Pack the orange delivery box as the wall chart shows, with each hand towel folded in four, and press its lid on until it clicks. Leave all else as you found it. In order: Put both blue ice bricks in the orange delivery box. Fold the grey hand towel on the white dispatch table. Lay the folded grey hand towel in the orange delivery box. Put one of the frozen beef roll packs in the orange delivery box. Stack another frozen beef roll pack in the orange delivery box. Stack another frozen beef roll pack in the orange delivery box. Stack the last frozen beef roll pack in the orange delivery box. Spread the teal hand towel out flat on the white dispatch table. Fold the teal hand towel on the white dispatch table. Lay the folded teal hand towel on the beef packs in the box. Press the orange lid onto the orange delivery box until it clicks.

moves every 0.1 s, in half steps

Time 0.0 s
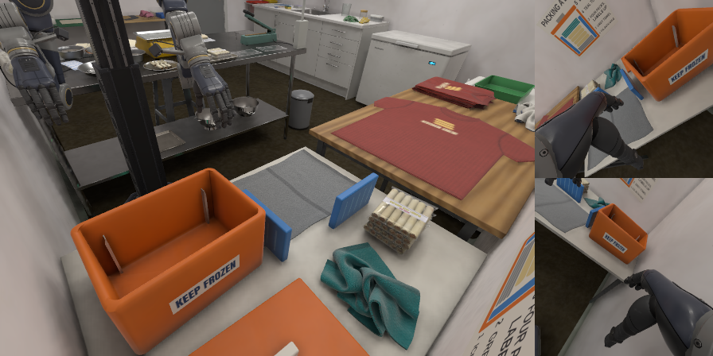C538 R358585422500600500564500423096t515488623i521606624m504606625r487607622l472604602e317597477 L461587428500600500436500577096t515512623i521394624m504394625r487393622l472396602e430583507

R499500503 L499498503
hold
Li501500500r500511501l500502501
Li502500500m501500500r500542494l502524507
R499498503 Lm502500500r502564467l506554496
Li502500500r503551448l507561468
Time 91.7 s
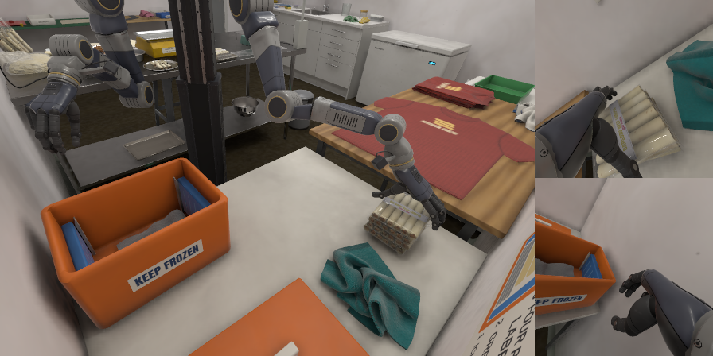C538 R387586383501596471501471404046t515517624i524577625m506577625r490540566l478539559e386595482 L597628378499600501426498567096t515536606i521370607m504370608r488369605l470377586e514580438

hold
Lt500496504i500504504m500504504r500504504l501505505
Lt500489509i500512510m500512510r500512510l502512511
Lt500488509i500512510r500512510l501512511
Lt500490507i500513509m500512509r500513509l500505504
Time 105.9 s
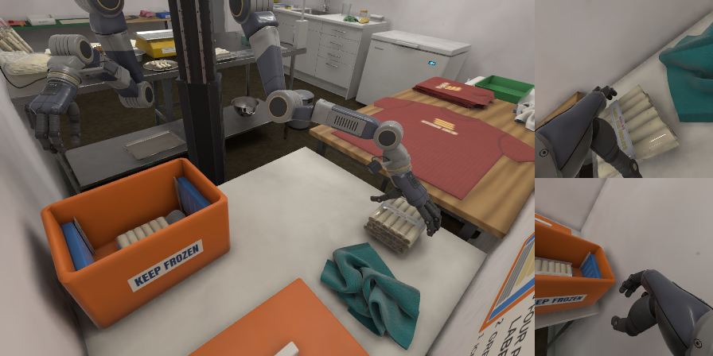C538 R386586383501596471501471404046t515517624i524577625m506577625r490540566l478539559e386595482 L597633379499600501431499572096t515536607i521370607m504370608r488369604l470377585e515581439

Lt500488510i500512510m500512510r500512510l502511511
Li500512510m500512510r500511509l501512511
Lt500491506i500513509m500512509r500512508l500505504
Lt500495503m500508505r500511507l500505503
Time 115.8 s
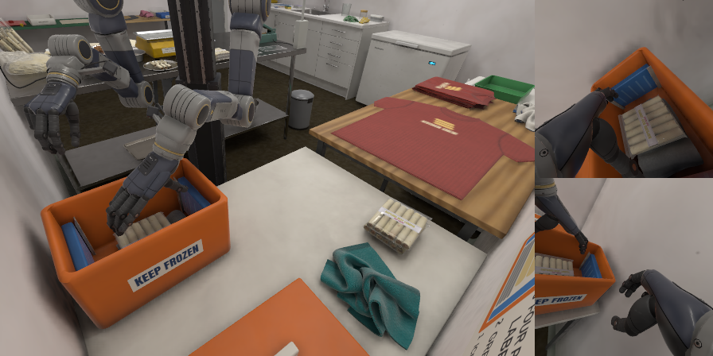C538 R386587383501596471501471404046t515517624i524577625m506577625r490540566l478539559e386595482 L443605354501600501568499574096t515533611i521375611m504374612r488374609l470378587e480586438

L589444516500472500500t500504495i500495496m500496496r500495496l499497496
L595452517502472499500
L597458518502472499500r500496496l499497496
L599470517502472499500t500501499
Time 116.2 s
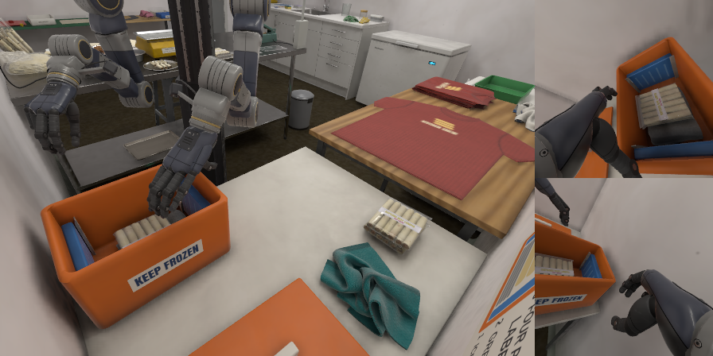C538 R386586383501596471501471404046t515517624i524577625m506577625r490540566l478539559e386595482 L463594357500600501550499586096t515536606i521370607m504370608r487370605l470377586e484587440

L600482518500472500500
L603498519500472500500
L603510519502472499500
L603520519502472499500
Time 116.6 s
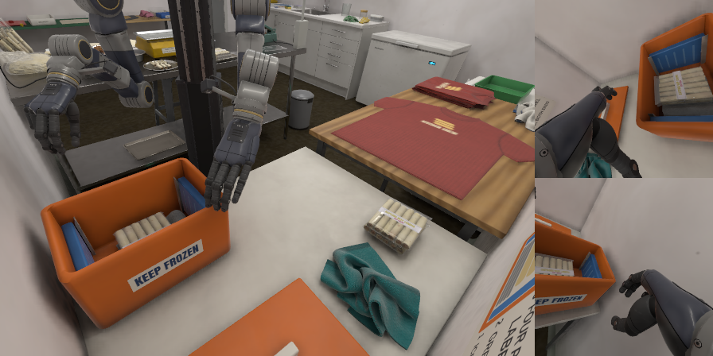C538 R386586383501596471501471404046t515517624i524577625m506577625r490540566l478539559e386595482 L486593361500600501530499595096t515537606i521370607m504370608r487369604l470376585e488589444

L602526517500472500500
L602530517500472500500
L602532517499472498500
L600532518501472497500
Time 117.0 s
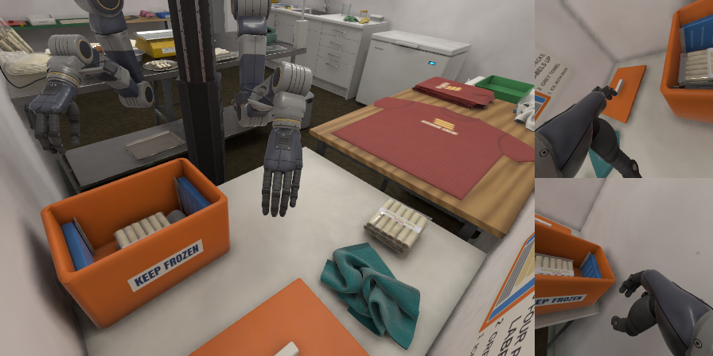C538 R386586383501596471501471404046t515517624i524577625m506577625r490540566l478539559e386595482 L509599364500600501509499600096t515537606i521370607m504370608r487369604l470376585e491591449

L600530518502472499500
L601530520500472500500
L601532520499472498500
L600532518499472498500e507498493
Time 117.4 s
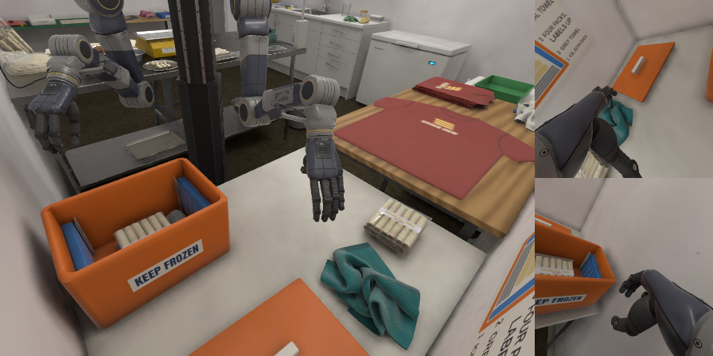C538 R386586383501596471501471404046t515517624i524577625m506577625r490540566l478539559e386595482 L531607368499600502487498599096t515537606i521370607m504370608r487369604l470376585e494591450

L602530517500472500500
L599530517500472500500
L600530518499470498500
L600530518499470498500
